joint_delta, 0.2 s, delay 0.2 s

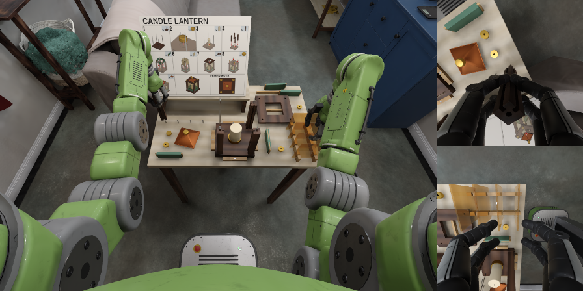R joints 20 -10 88 35 118 150 -83, 495 -347 985, 0 0 -100, -100 -1 0, 40, tips 19 -28 147, 18 28 147, -18 28 147, -18 -28 147. L joints 5 38 38 25 136 126 10, 665 252 949, 1 0 -100, 50 87 0, 0, tips 19 7 146, 18 -7 146, -18 -8 146, -18 7 145. Torso joints 727. Base. Camera 101 -1 1556, 50 0 -87, 0 -100 0

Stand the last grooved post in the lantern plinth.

R500500500500500500500499i500500500m500500500r500500500 L500506502494494509495500t499488494i500518491m500517492r500483491 B500500500
